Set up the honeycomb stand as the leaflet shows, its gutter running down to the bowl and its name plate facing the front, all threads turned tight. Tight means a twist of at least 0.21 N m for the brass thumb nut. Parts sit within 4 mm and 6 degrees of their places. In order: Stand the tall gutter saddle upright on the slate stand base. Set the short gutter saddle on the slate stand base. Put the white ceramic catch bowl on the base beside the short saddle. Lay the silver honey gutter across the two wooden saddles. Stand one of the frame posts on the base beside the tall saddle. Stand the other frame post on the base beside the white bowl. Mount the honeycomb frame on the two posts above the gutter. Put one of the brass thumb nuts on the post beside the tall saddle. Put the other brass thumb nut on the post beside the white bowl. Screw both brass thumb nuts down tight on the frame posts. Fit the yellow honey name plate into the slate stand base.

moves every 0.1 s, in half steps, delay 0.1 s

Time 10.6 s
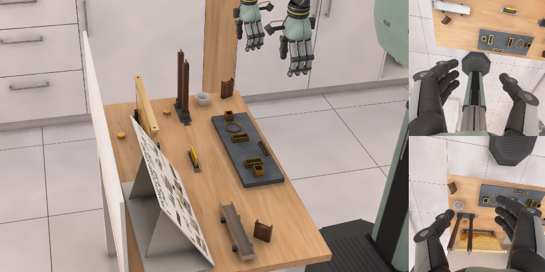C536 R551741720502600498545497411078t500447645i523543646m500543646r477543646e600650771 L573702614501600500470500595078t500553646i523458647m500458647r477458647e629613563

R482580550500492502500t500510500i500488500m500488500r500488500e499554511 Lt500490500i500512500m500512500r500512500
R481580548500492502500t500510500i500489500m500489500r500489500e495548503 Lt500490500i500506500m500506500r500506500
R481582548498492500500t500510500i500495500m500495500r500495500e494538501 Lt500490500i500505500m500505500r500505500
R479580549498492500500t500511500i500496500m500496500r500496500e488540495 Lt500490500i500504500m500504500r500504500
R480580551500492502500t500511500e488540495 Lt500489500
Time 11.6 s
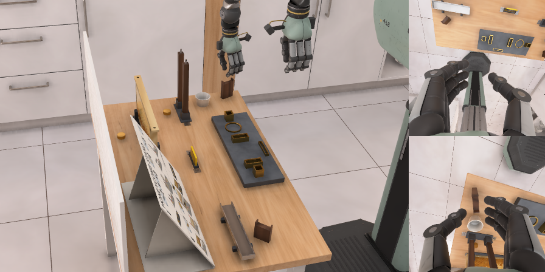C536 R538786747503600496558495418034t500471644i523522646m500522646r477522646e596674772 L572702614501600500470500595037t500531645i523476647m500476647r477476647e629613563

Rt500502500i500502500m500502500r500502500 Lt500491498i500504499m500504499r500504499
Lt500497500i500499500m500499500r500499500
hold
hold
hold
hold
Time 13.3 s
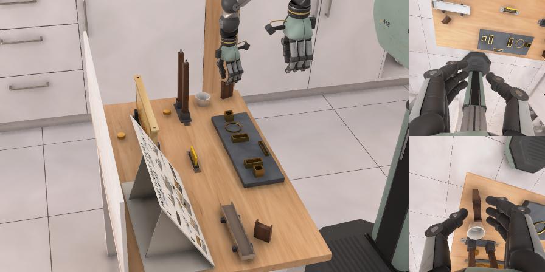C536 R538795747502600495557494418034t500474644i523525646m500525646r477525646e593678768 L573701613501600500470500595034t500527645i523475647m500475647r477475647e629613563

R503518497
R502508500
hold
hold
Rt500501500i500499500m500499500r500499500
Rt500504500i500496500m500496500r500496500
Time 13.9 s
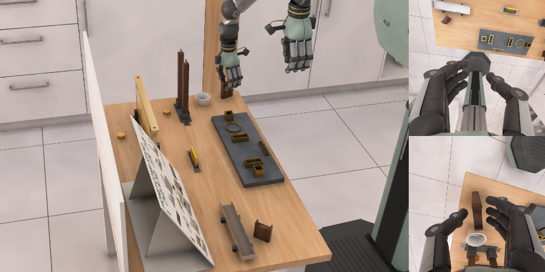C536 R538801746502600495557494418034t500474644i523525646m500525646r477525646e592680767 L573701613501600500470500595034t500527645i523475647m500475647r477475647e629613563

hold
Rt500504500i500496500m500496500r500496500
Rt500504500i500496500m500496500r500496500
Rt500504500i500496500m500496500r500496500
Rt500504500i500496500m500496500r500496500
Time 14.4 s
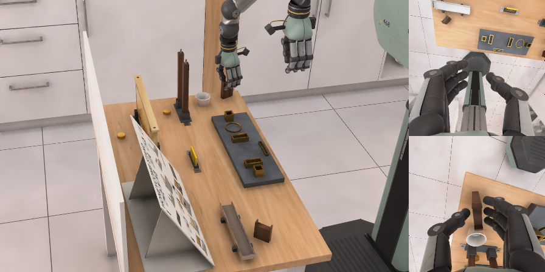C536 R538801746502600495557494418025t500478644i523520646m500520646r477520646e592680767 L573701613501600500470500595034t500527645i523475647m500475647r477475647e629613563

Rt500504500i500496500m500496500r500496500
Rt500504500i500496500m500496500r500496500
Rt500504500i500496500m500496500r500496500
Rt500504500i500496500m500496500r500496500
Rt500499500i500501500m500496500r500496500
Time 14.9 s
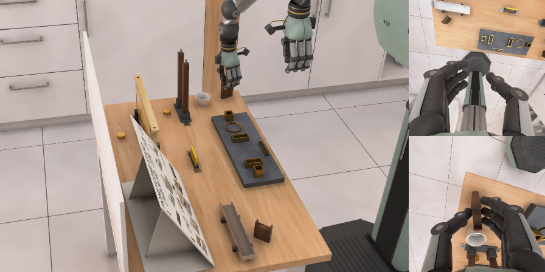C536 R538801746502600495557494418014t500483645i523515646m500515646r477515646e592680767 L573701613501600500470500595034t500527645i523475647m500475647r477475647e629613563

Rt500504498i500498499m500498499r500498499
Rt500514494i500493497m500494497r500494497
Rt500524488i500488495m500490495r500490495
Rt500525487i500487495m500488495r500489495
Rt500523488r500488495
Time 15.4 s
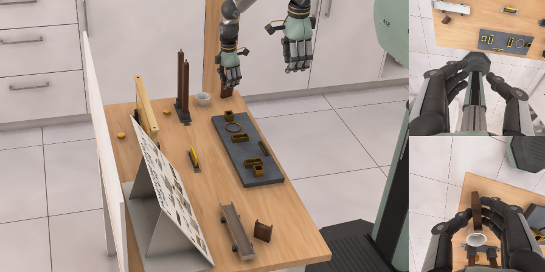C536 R538801746502600495557494418011t500485644i523514646m500513646r477513646e592680767 L573701613501600500470500595034t500527645i523475647m500475647r477475647e629613563

Rt500522489m500487495
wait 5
R502496500
hold
hold
hold
R504484499
R503466495
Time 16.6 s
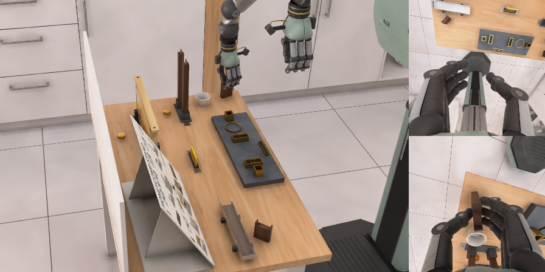C536 R538801746502600495557494418010t500486644i523514646m500513646r477513646e592680767 L573701613501600500470500595034t500527645i523475647m500475647r477475647e629613563

R504444483500502500500
R509428469500504500500
R511418454500506500500
R510416442500508500500
R512426435502508500500e492474494 Le497502503
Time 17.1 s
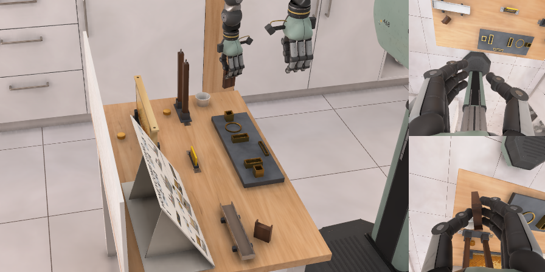C536 R539783739501600495554495416010t500486644i523514646m500513646r477513646e596675771 L573701613501600500470500595034t500527645i523475647m500475647r477475647e629613563

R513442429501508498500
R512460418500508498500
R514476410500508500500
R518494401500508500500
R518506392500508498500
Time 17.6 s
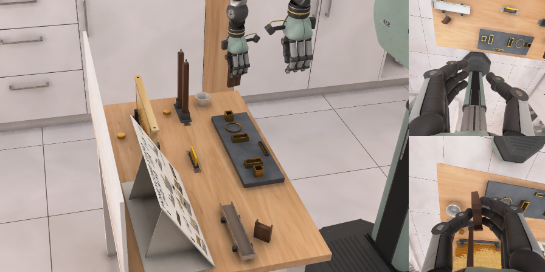C536 R542772717501600495548495412010t500486644i523514646m500513646r477513646e592670768 L573701613501600500470500595034t500527645i523475647m500475647r477475647e629613563

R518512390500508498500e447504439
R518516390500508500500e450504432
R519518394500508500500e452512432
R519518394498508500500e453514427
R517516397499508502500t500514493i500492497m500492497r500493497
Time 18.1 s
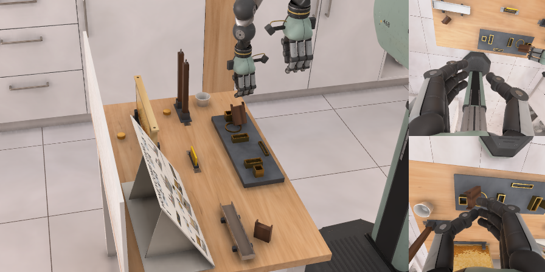C536 R547777687502600495541495409000t500497639i523505643m500509644r477505642e579672752 L573702613501600500470500595034t500527645i523475647m500475647r477475647e629613563

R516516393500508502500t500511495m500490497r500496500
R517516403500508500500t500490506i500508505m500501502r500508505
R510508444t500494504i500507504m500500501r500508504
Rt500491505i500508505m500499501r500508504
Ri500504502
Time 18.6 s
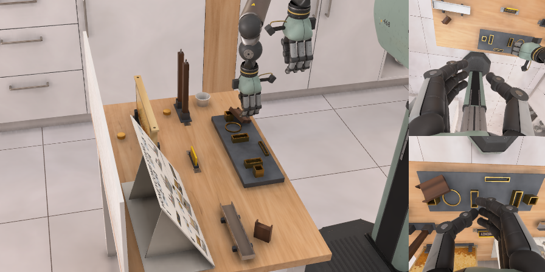C536 R551781665502600495535495406000t500493642i523507645m500511646r477507645e570676733 L573702613501600501470500595034t500527645i523475647m500475647r477475647e629613563

hold
R502498500t500494501i500505500m500503500r500504500
Rt500492500i500507500m500507500r500507500
Rt500489500i500510500m500510500r500510500
Rt500488500i500511500m500512500r500512500
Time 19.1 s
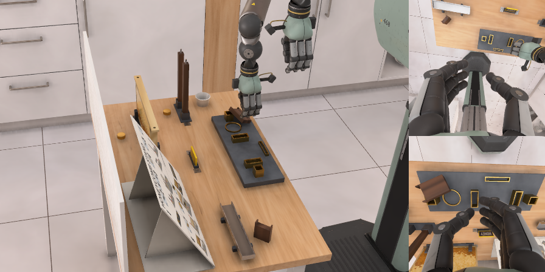C536 R551781666501600494535494407011t500485645i523514646m500514647r477514646e570676733 L573701613501600500470500595034t500527645i523475647m500475647r477475647e629613563

Rt500490500i500509500m500510500r500510500
Ri500506500m500506500
hold
hold
hold
hold
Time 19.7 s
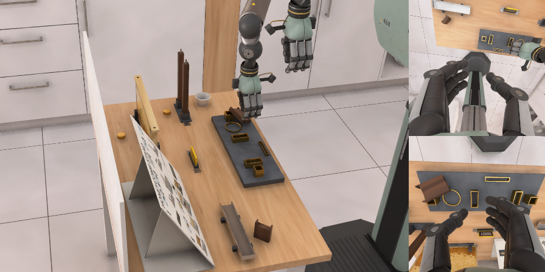C536 R551781666501600494535494407034t500474645i523525647m500525647r477525646e570676733 L573701613501600500470500595034t500527645i523475647m500475647r477475647e629613563

Rt500498501i500503501m500502501r500503501
Rt500487504i500520504m500513503r500516503
Rt500470505i500544501m500530504r500541502
Rt500458501i500558491m500538501r500563489
Rt500462497i500557480m500536497r500558481
Rt500474495i500537481r500532486
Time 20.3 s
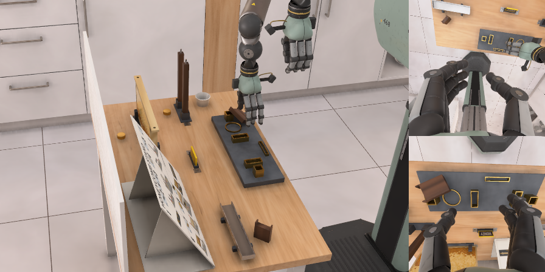C536 R551781666501600494535494407097t500443650i523574646m500557651r477575646e570676733 L573701613501600500470500595034t500527645i523475647m500475647r477475647e629613563

Rt500487496m500511497r500513491
Rm500504498r500508493
Ri500504496r500504496
R500500508498506499500t500502499m500498499r500506495
R497504528488516493500t500506499m500494500
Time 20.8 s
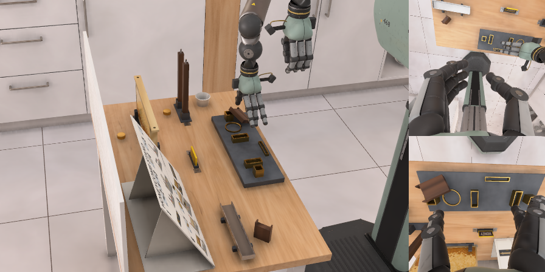C536 R551781666502600494535494406126t500425646i523599633m500574647r477597634e570676733 L573701613501600500470500595034t500527645i523475647m500475647r477475647e629613563

R492508551476528487500t500509499m500491500
R488514575468540481500t500510499m500490500
R484516591462548472500t500509500m500489500
R480520602458554465500t500508500m500489500
R479522604459554459500t500507500m500489500
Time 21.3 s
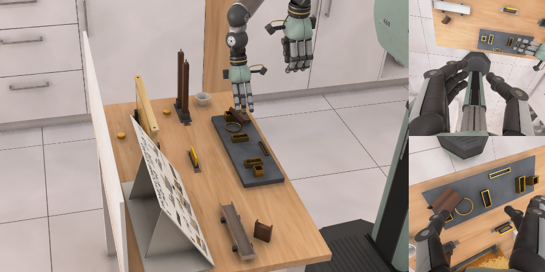C536 R547784681512595470503470405106t500437645i523598633m500561647r477602630e581681754 L573701613501600500470500595034t500527645i523475647m500475647r477475647e629613563

R481526598462550456500t500506500m500489500
R484526583466542457500t500506500m500489500
R489526561474530463500t500507500m500490500
R493528545482522469500t500508500m500495500
R496528532485518475500t500509500m500497500
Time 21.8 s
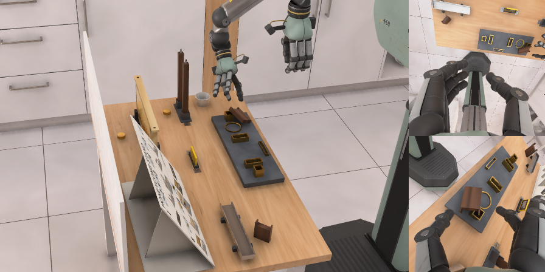C536 R542792706526569433447452430079t500447645i523598633m500543647r477602629e587690759 L573702613501600500470500595034t500527645i523475647m500475647r477475647e629613563

R499520521489514482500t500509500e479534456
R502508508t500500499i500504497m500494500e490516478
Rt500507499i500502498m500481497r500498502e492504492
R503498497500500500500t500499500i500504497m500500499r500500499
Rt500503500m500505500
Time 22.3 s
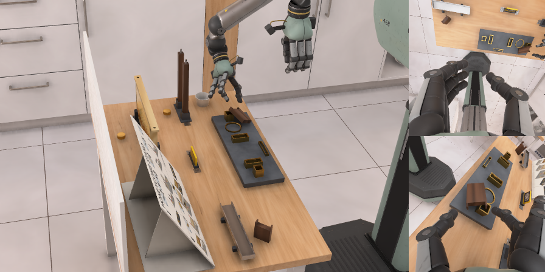C536 R541796710528562427437455437059t500455645i523600631m500532646r477602630e584697752 L573701613501600500470500595034t500527645i523475647m500475647r477475647e629613563

Rt500504500m500508501r500502498
R505500495t500503500m500505501r500502498
R507504488
R512510481501498498500i500502498
R514518474
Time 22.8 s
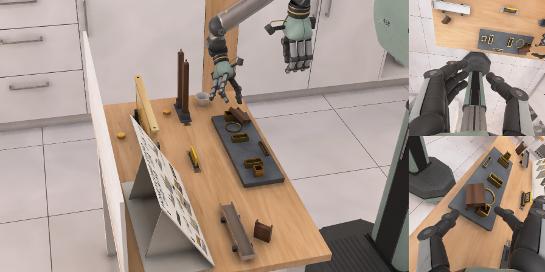C536 R541796708528562427436455438066t500457645i523601631m500540647r477599632e584697751 L573702613501600500470500595034t500527645i523475647m500475647r477475647e629613563

R513520470r500503498
R513518470
R512516474r500504496
R510512483
R508506490r500502498
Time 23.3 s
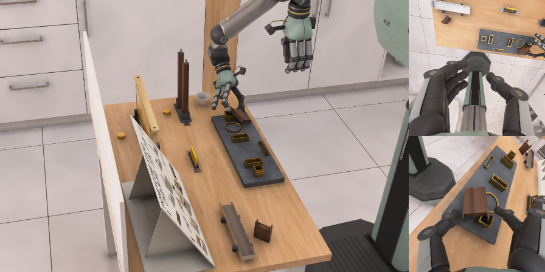C536 R544802701529562427436456437066t500457645i523601631m500541647r477601630e584701749 L573701613501600500470500595034t500527645i523475647m500475647r477475647e629613563

R505500495
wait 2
Rt500503500i500502498m500497500
Rt500506500m500493500
Rt500510500m500490500
Rt500511500m500489500
Rt500504499i500502498m500494499r500499501
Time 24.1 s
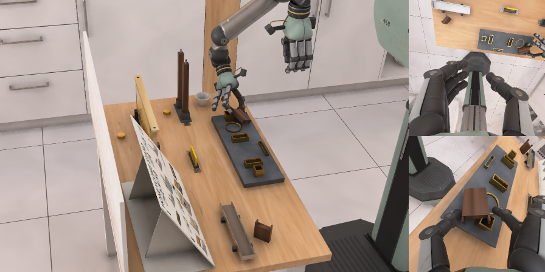C536 R545803700529562427436456437059t500460645i523600631m500537647r477603629e584702749 L573701613501600500470500595034t500527645i523475647m500475647r477475647e629613563

Rt500501500m500499500r500500501
Rt500505499m500491498r500499501
Rt500512498i500499501m500483496r500495505
Rt500517496i500496503m500476493r500493506
Ri500493505r500493506
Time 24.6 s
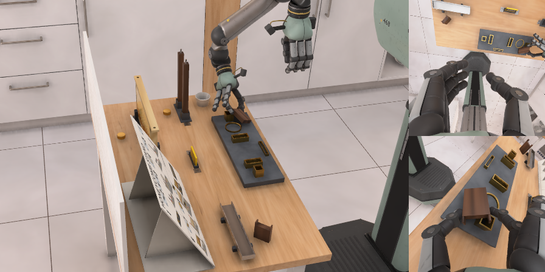C536 R545803700529562427436456437046t500466645i523599632m500530647r477600631e584702749 L573701613501600500470500595034t500527645i523475647m500475647r477475647e629613563

Rt500517496i500493505m500476493r500493505
Ri500493505r500494505
Ri500493504r500496503
Ri500493504
Ri500494504r500499500
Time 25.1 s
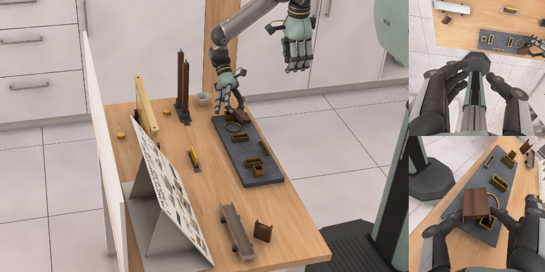C536 R545803700529562427436456437044t500468645i523589639m500529647r477590640e584702749 L573701613501600500470500595034t500527645i523475647m500475647r477475647e629613563

R504492499i500493504
R504480499
R501466498i500498501r500495503
R503452497i500499500r500493504
R506448492500494506500
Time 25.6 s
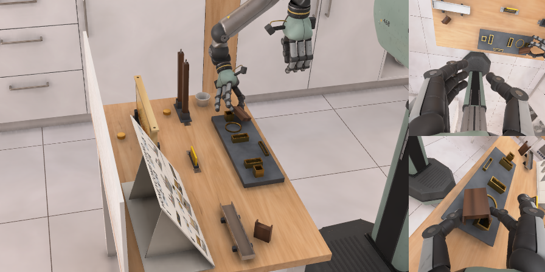C536 R545799700529562427437456437044t500468645i523581644m500529647r477588640e585699752 L573701613501600500470500595034t500527645i523475647m500475647r477475647e629613563

R507452478496486517500
R509462463494478526500i500498501r500498501
R512472450493468537500
R511478439491462546500
R512480435492460550500
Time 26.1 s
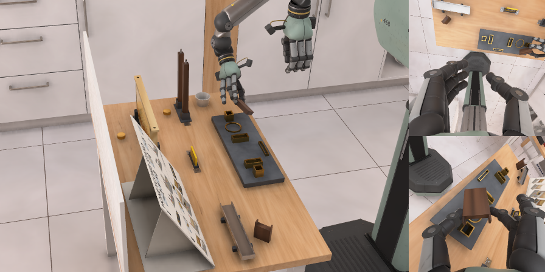C536 R546788693528565429458442430044t500468645i523579645m500529647r477581644e588692759 L573701613501600500470500595034t500527645i523475647m500475647r477475647e629613563

R512482435492458550500
R512482435493456547500
R513484437493456547500e482482486
R513486437493456547500
R513488437495456545500
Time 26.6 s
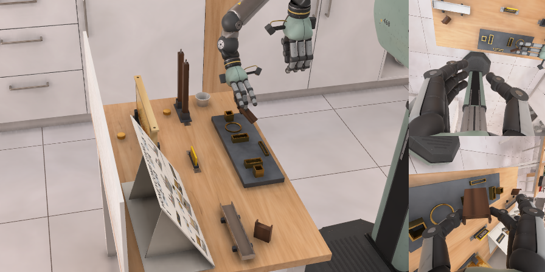C536 R549784675524572435518431430044t500468645i523578645m500529647r477581644e586688759 L573701613501600500470500595034t500527645i523475647m500475647r477475647e629613563

R512492435495454545500
R512496435495452545500
R510498435497452544500
R513500437498452542500
R512502435498450540500
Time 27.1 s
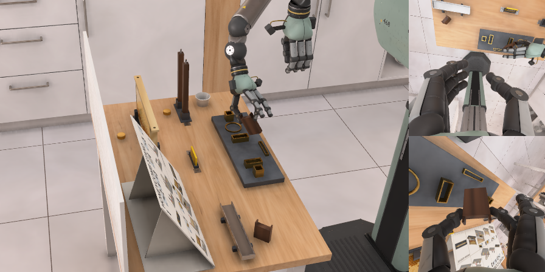C536 R552783658519578441572447454044t500468645i523578645m500529647r477581644e580686752 L573701613501600500470500595034t500527645i523475647m500475647r477475647e629613563

R512506435498450540500
R512506435498450540500
R512508435500450539500e470490438
R512510435500448539500
R510506442500454533500
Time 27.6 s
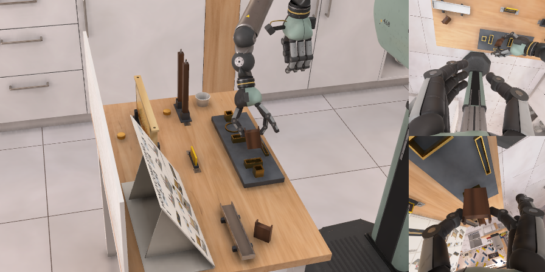C536 R555785642516583447597477493044t500468645i523578645m500529647r477581644e573684738 L573701613501600500470500595034t500527645i523475647m500475647r477475647e629613563

R510504456500466525500
R506500474500478516500
R504500491
hold
hold
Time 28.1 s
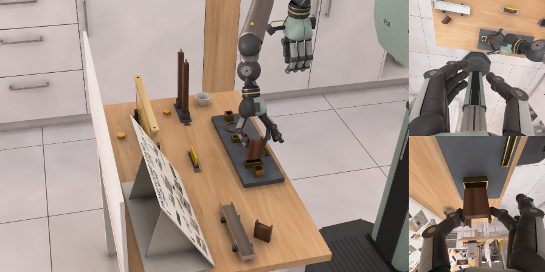C536 R556787630512586451597501526044t500468645i523578645m500529647r477581644e569683727 L573701613501600500470500595034t500527645i523475647m500475647r477475647e629613563

R504498499500500500500
hold
hold
hold
R504500499
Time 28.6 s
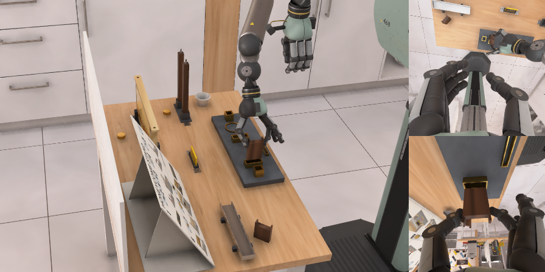C536 R557787630513586451597501526044t500468645i523578645m500529647r477581644e569683727 L573701613501600500470500595034t500527645i523475647m500475647r477475647e629613563

hold
R502498500
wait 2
R502500500
R502502500
R500506502
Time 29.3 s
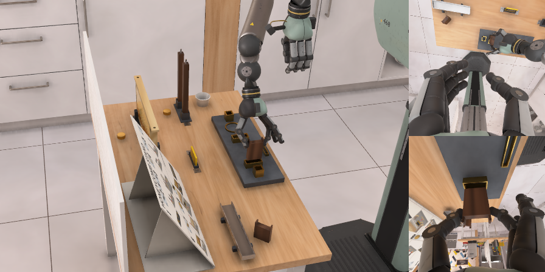C536 R557787630513586451597501526044t500468645i523578645m500529647r477581644e569684727 L573701613501600500470500595034t500527645i523475647m500475647r477475647e629613563

R500510502501500498500
R500514500
R500518500
R502520500
R504522499
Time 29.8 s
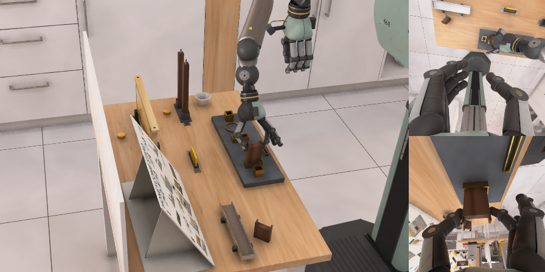C536 R556791631514586452597499526044t500468645i523578645m500529647r477581644e569686726 L573701613501600500470500595034t500527645i523475647m500475647r477475647e629613563

R502518500
R502510500
R502504500
hold
hold
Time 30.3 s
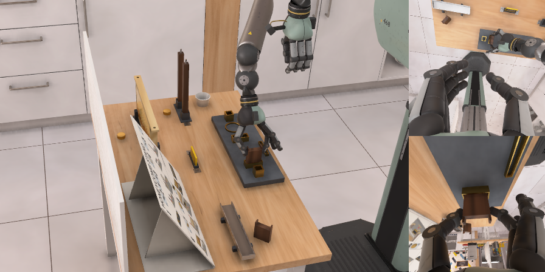C536 R556795631514586452597499526044t500468645i523578645m500529647r477581644e569688724 L573701613501600500470500595034t500527645i523475647m500475647r477475647e629613563

Rt500509498m500486497r500499500
Rt500501500m500499500r500499500
Rt500499500m500501500r500501500
Rr500501500
Rt500499500
Rt500499500m500500499
Rt500495500m500504500
Rt500491500i500512493m500509500r500510494
Rt500493500i500517490m500508500r500516490
Rt500497500i500517489m500504500r500516489
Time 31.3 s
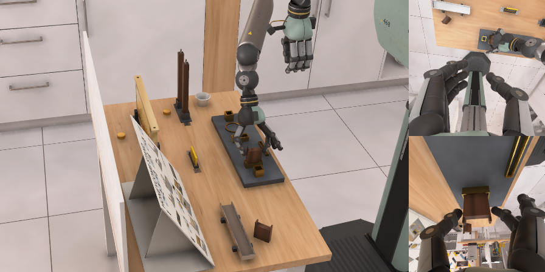C536 R556795631514586452597499526055t500462645i523580644m500535647r477583643e569688724 L573701613501600500470500595034t500527645i523475647m500475647r477475647e629613563

Ri500513491
Ri500509493r500504496
Ri500506495r500503498
hold
Rr500504497
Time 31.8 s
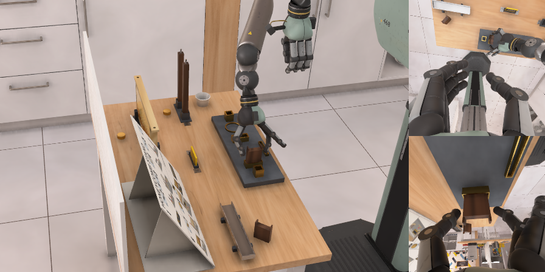C536 R556795631514586452597499526062t500459645i523601630m500539647r477597634e569688724 L573701613501600500470500595034t500527645i523475647m500475647r477475647e629613563

Ri500501499r500505495
hold
Rr500504497
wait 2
R500498500r500501499
hold
